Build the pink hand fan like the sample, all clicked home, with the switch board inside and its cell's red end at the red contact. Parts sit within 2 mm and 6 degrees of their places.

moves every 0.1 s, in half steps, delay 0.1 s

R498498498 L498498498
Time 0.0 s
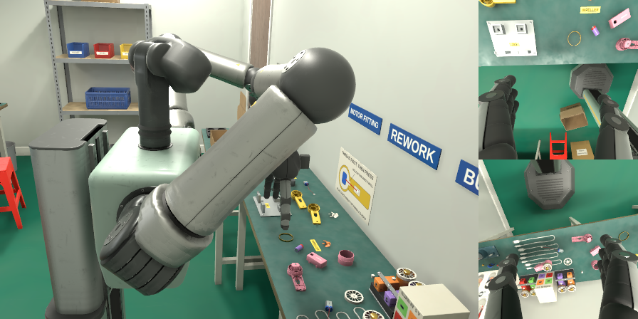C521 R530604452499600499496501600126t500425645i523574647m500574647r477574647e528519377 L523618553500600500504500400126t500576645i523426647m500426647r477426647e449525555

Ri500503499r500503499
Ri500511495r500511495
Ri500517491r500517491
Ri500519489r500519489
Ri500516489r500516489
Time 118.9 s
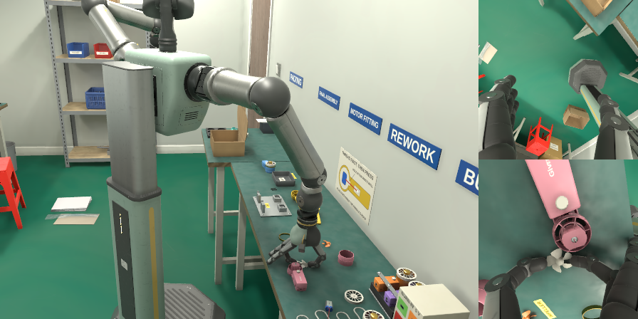C521 R559680501500600500403500522032t500475629i523602629m500524630r477601630e523544482 L407587729500600501570500429126t500576645i523426647m500426647r477426647e351494682

Rt500499499m500498499r500501499
Rt500501498i500495505m500495498r500498502
Rt500501499i500494505r500495504
Rt500502499i500494505m500495499r500493506
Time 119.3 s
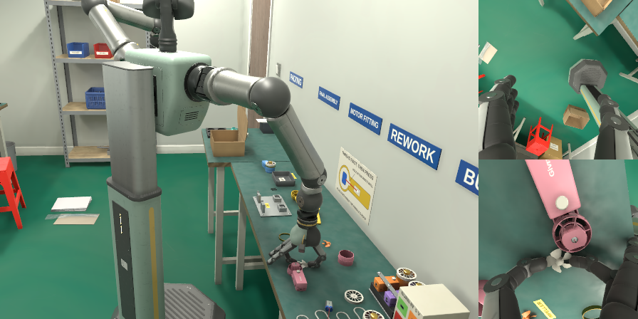C521 R559680501500600500403500522031t500475628i523601631m500523630r477601631e523544482 L407587729500600501570500429126t500576645i523426647m500426647r477426647e351494682

Ri500494505r500493506
Rt500503499i500494505
Ri500494505m500496499r500493506
Ri500494505
Ri500493505r500493505
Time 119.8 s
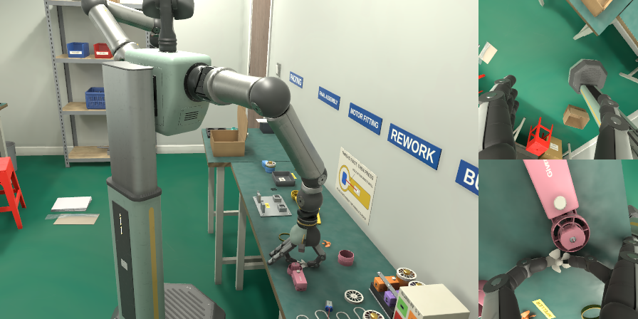C521 R558680502499600501403499522030t500475628i523598633m500522630r477598633e523544482 L407587729500600501570500429126t500576645i523426647m500426647r477426647e351494682

hold
hold
Rt500504499i500493505m500495499
hold
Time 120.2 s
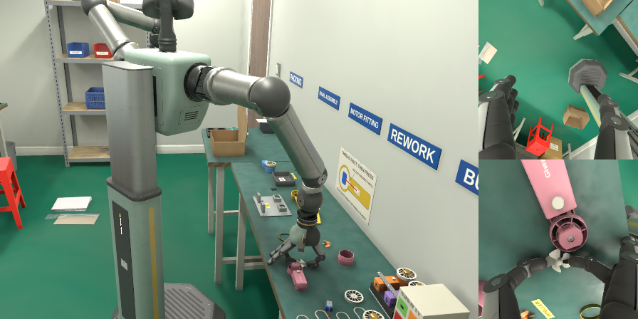C521 R558680502498600501403498522029t500475628i523596635m500522630r477595635e523544482 L407587729500600501570500429126t500576645i523426647m500426647r477426647e351494682

hold
R506500499
R506496499
R506484497t500503499i500493505m500495498
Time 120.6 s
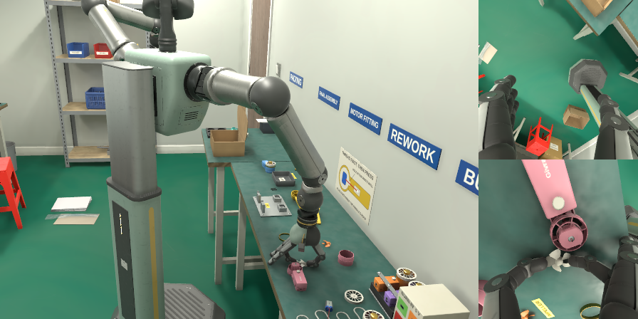C521 R558680502498600501403498522029t500475629i523594636m500522631r477594636e523544482 L407587729500600501570500429126t500576645i523426647m500426647r477426647e351494682

R502468496e471488489
R494448495498496496500e455476485
R491434491498492496500e449466487
R480434480498482498500
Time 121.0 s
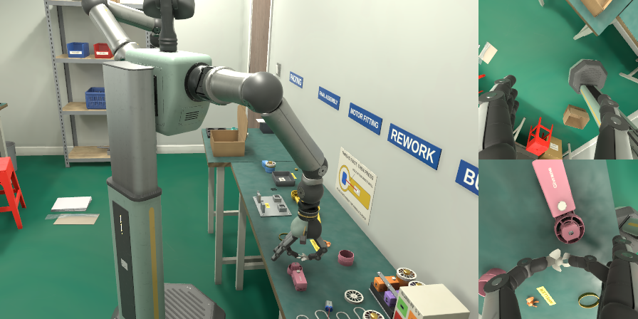C521 R558671501500600500402500520029t500475629i523588640m500522631r477587641e518541480 L407587729500600501570501429126t500576645i523426647m500426647r477426647e351493682

R473446469498474498500
R472474463500470498500
R473504465500470498500
R482522476500478498500
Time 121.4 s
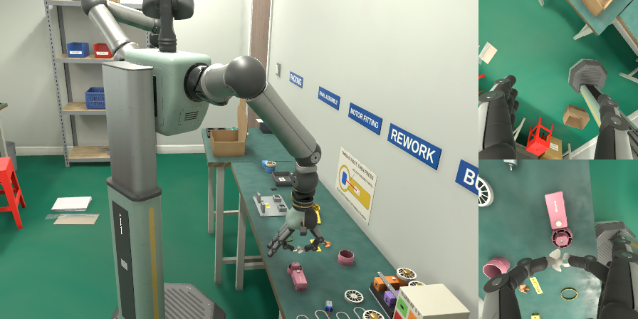C521 R553663494502600500400502501029t500475629i523588640m500522631r477587641e507532479 L407587729500600501570500429126t500576645i523426647m500426647r477426647e351494682

R491528487500488498500e500514496
R496522496
R498510500
R498502502
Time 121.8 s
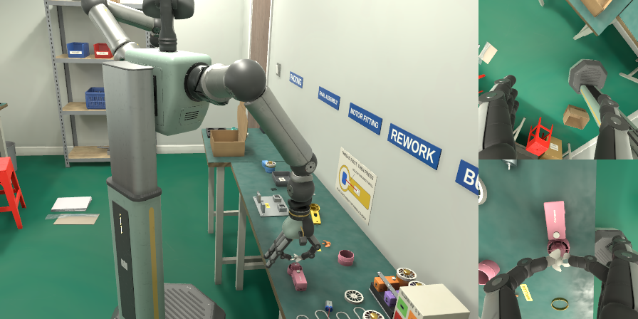C521 R551668491503600500400503493029t500475629i523588640m500522631r477587641e507534478 L407587729500600501570501429126t500576645i523426647m500426647r477426647e351493682

hold
hold
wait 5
R500500500502500500500
R500502498506500501500
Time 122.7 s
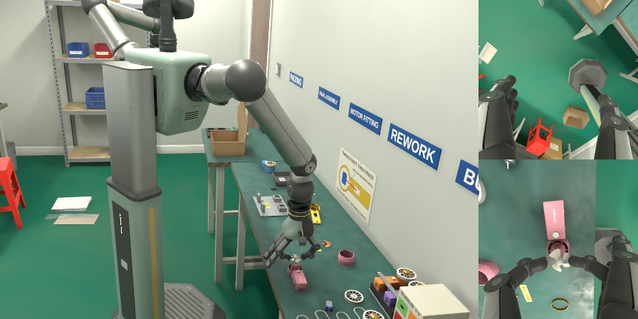C521 R551668492503600500400503493029t500475629i523588640m500522631r477587641e507534478 L407587729500600501570500429126t500576645i523426647m500426647r477426647e351493682

R502508498510500501500
R504512498512500501500
R502514500510500501500
R500512500
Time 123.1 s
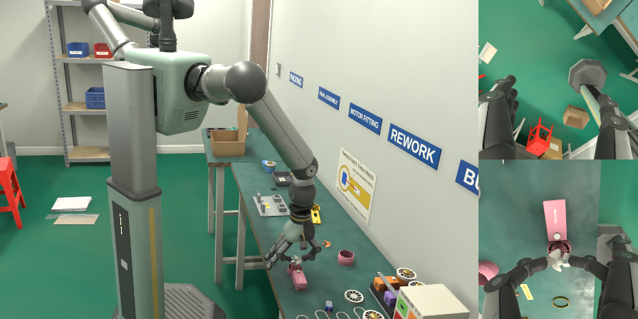C521 R552669491502600506400502493029t500475629i523588640m500522631r477587641e508536478 L407587729500600501570500429126t500576645i523426647m500426647r477426647e351493682

R498508500
hold
hold
hold
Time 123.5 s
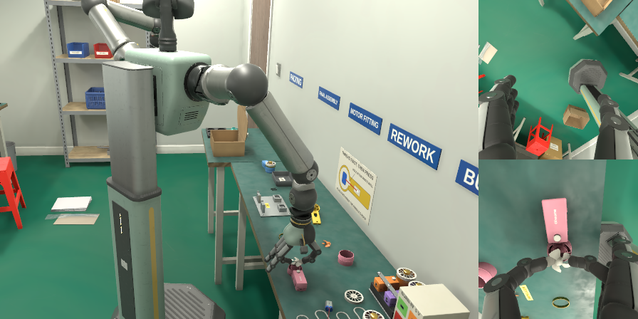C521 R552671492502600509400503493029t500475629i523588640m500522630r477587641e509537478 L407587729500600501570500429126t500576645i523426647m500426647r477426647e351493682

hold
R498498500
R498492500
hold
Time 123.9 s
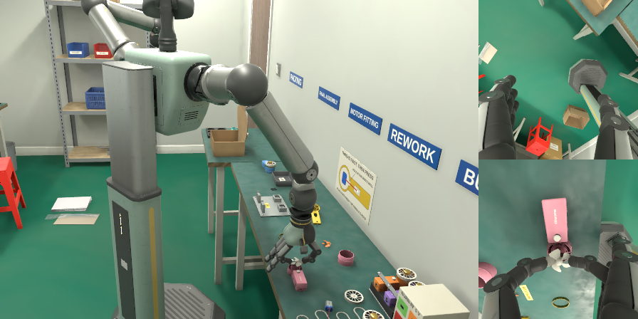C521 R552671492502600509400502493029t500475629i523588640m500522630r477587641e508537478 L407587729500600501570500429126t500576645i523426647m500426647r477426647e351493682

R498498500
R500502502
hold
R500502500
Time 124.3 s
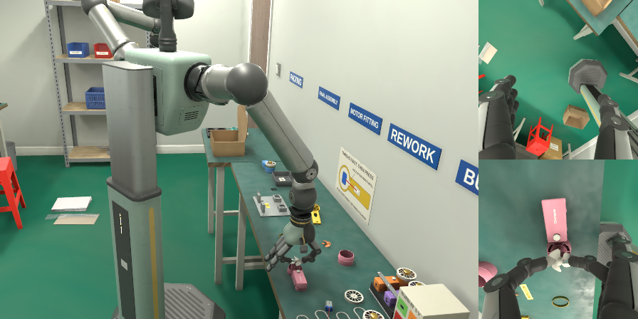C521 R552671492502600508400502493029t500475629i523588640m500522630r477587641e508536478 L407587729500600501570500429126t500576645i523426647m500426647r477426647e351493682

R498502500
hold
hold
R498500500
R498500498
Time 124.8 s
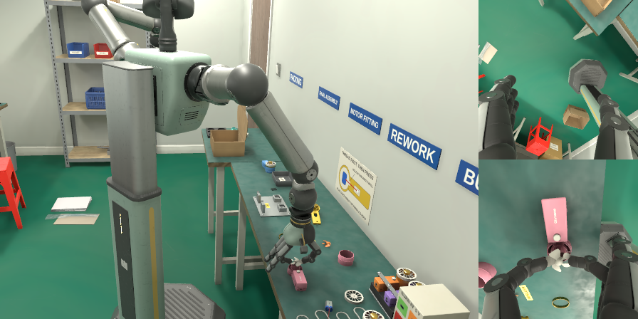C521 R552671492502600508400502493029t500475629i523588640m500522630r477587641e509537478 L407587729500600501570500429126t500576645i523426647m500426647r477426647e351493682

hold
hold
R500500500
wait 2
R500500500
hold
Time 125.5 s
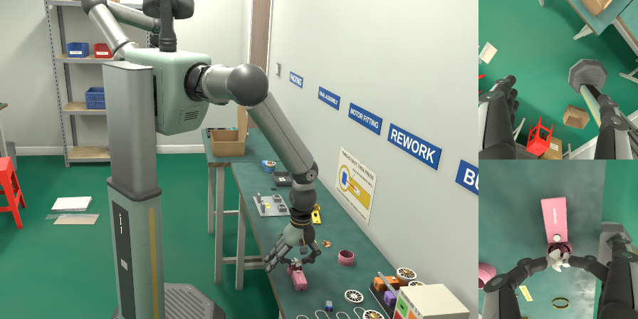C521 R552671492502600508400502493029t500475629i523588640m500522630r477587641e509537478 L407587729500600501570500429126t500576645i523426647m500426647r477426647e351493682

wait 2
Rt500501500m500497499r500502499
R498500500t500499500m500499500r500501500
Rm500501500
Rt500499500
R500500502t500499500m500502500r500499500
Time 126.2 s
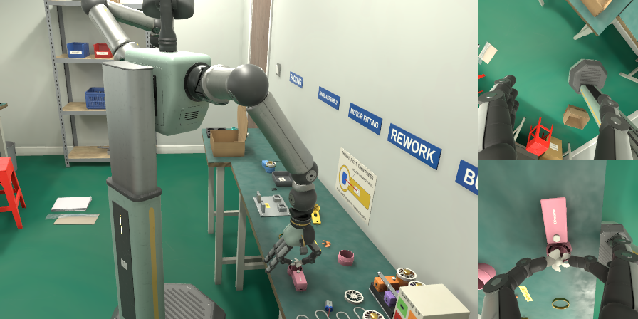C521 R552672491502600508400502493030t500474629i523588640m500522630r477587641e509537478 L407587729500600501570500429126t500576645i523426647m500426647r477426647e351493682

Rt500498500i500501499m500502500r500500501
Rt500495500i500502499m500506500r500502499
Rt500493500i500508494m500508500r500509494
Ri500509493m500506500r500506495
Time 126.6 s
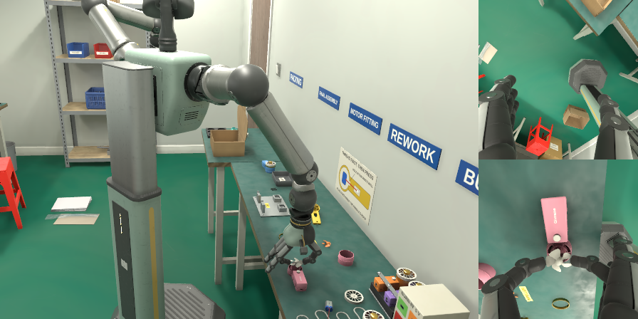C521 R552672492502600508400502493037t500472629i523590639m500526630r477588641e509537478 L407587729500600501570500429126t500576645i523426647m500426647r477426647e351493682

Rt500497500i500505496r500511492
Ri500505496
Ri500506496r500507494
hold
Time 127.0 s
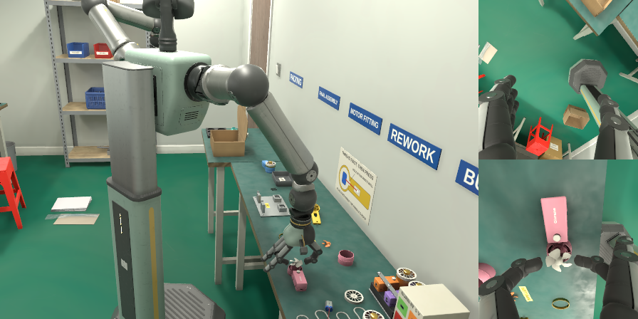C521 R552672492502600508400502493046t500468629i523594636m500531630r477596635e509537478 L407587729500600501570500429126t500576645i523426647m500426647r477426647e351493682

Rr500504497
R498496500i500506495r500504497
R498492500
R498484500498500500500r500504496
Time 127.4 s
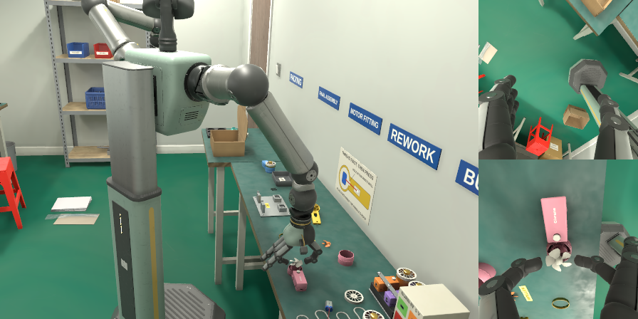C521 R552671492502600508400502493046t500468629i523601631m500531630r477598633e509537478 L407587729500600501570500429126t500576645i523426647m500426647r477426647e351493682

R498476500494500501500r500504496
R496474500490500503500
R496482502488498503500
R496490502492498501500
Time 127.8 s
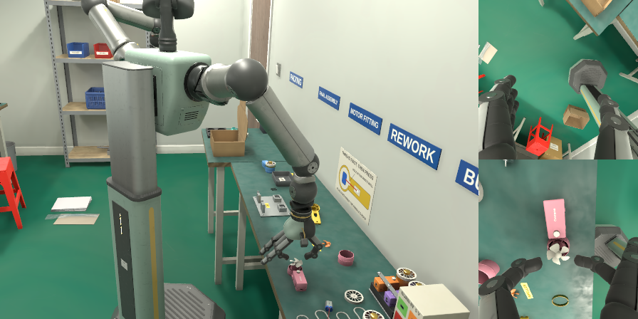C521 R551667491501600503400501493046t500468629i523603629m500531630r477602629e508534479 L407587729500600501570500429126t500576645i523426647m500426647r477426647e351493682

R498496500496500502500
Re496504498
hold
hold
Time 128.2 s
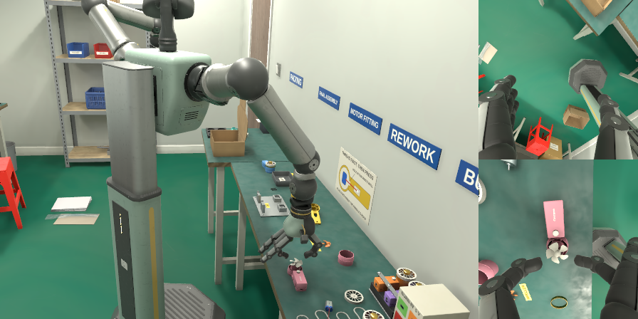C521 R551666492500600500400500493046t500468629i523603629m500531630r477603629e509533479 L407587729500600501570500429126t500576645i523426647m500426647r477426647e351493682

hold
Rt500506500m500497500
R500502502500502500500t500507500m500495500
Rm500495500
R500502500t500504500m500495500
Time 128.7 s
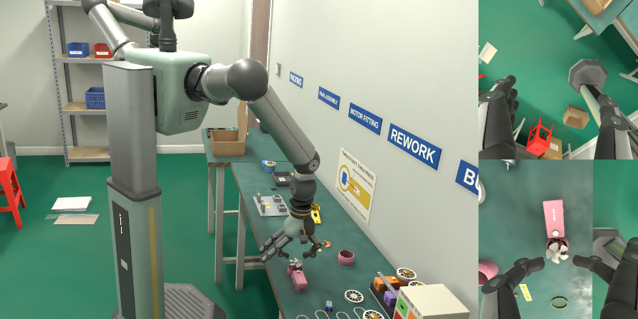C521 R551667492500600500400500493038t500472629i523603629m500528630r477603629e509534479 L407587729500600501570500429126t500576645i523426647m500426647r477426647e351493682

Rt500503500m500495500
R498502500m500495500
Rt500502500m500495500
R500502500t500503500m500495500
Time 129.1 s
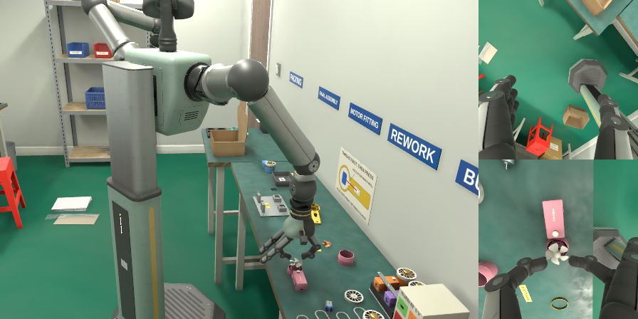C521 R551667492500600500400500493029t500475629i523603629m500522630r477603629e509534479 L407587729500600501570500429126t500576645i523426647m500426647r477426647e351493682

Rt500503500m500495500
R500502500t500504500m500495500
Rt500504499m500495500
R500502500t500504499m500495500
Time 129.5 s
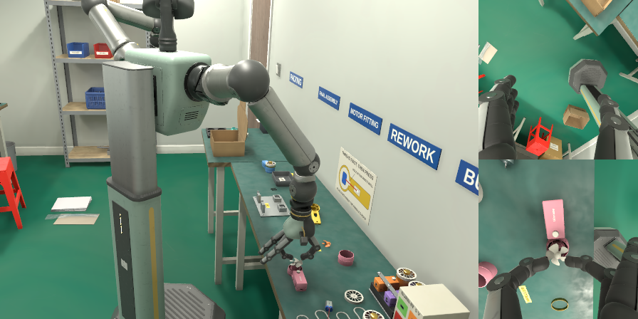C521 R551668492500600500400500493020t500478629i523603629m500516630r477603629e509534479 L407587729500600501570500429126t500576645i523426647m500426647r477426647e351493682

Rt500504500m500495500
R498502500t500504500m500495500
Rt500504500m500495500
Rt500504500m500495500
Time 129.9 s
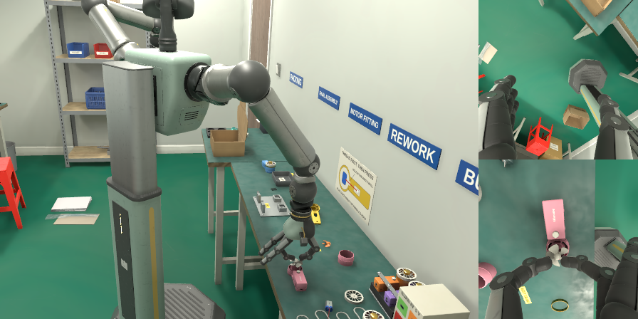C521 R551668492500600500400500493010t500483629i523603629m500510631r477603629e510535479 L407587729500600501570500429126t500576645i523426647m500426647r477426647e351493682

R500502500t500505500m500495500
Rt500505500m500496500
R498502500t500505499
R498504502t500505499
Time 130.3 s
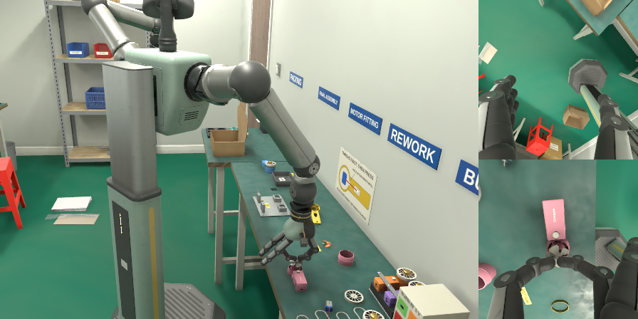C521 R551669492500600500400500493000t500487630i523603629m500505631r477603629e510535479 L407587729500600501570500429126t500576645i523426647m500426647r477426647e351493682

R498510502t500505499
R500514500t500505500
R498518500t500503498m500494497r500499501
R498526500t500509493i500497503m500482488r500496504
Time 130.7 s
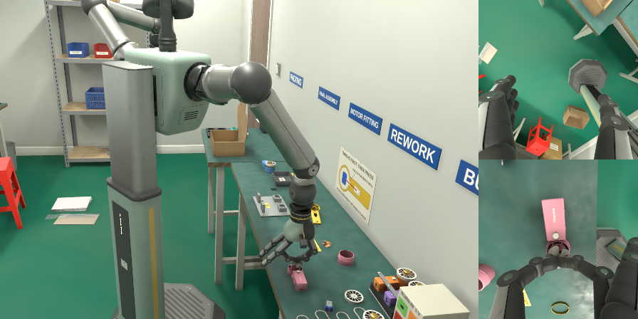C521 R551670492500600500400500494000t500491628i523603629m500506630r477603629e511536479 L407587729500600501570500429126t500576645i523426647m500426647r477426647e351493682

R498530500t500515489i500494505m500473479r500494505
R498532500t500517489i500492506m500472479r500494505
R498534500i500494505m500473481r500494505
R498534498t500516491i500494505r500494505
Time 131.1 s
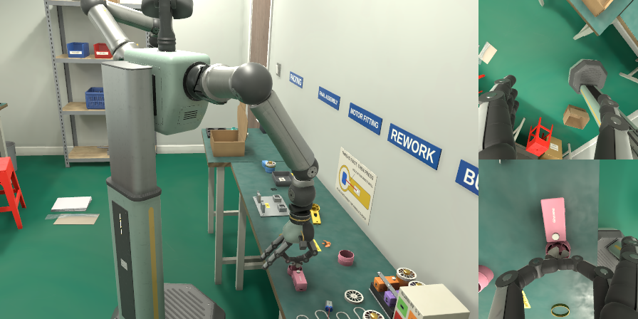C521 R551671492501600499400501494000t500492624i523596635m500504626r477597634e512537479 L406587730500600500570500429126t500576645i523426647m500426647r477426647e351493682

Ri500493505r500493505
R498534500t500516492i500495504
Ri500497502m500473482r500496502
Ri500497502r500495503
R498532500r500494503
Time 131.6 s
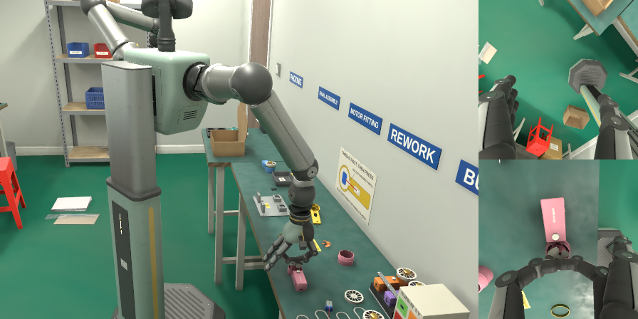C521 R551671492501600499400501494000t500492624i523590640m500504625r477589640e512537479 L406587730500600500570500429126t500576645i523426647m500426647r477426647e351493682

R498522500r500494503
R498512498r500495502
R498504498r500495502e492504497
R498496500t500517490m500473480r500495502e490500497
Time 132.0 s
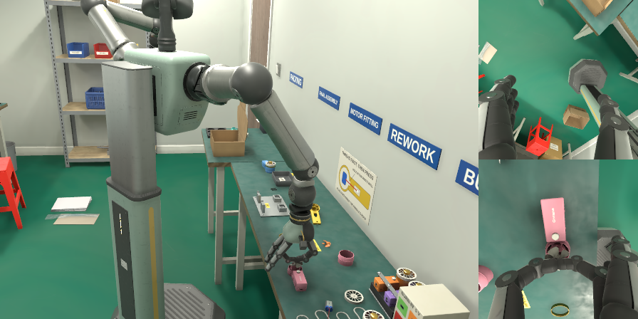C521 R551671492500600500400500493000t500492625i523587641m500503626r477582643e512536479 L407587729500600500570500429126t500576645i523426647m500426647r477426647e351494682

hold
R500500500m500473477
hold
Rt500517487
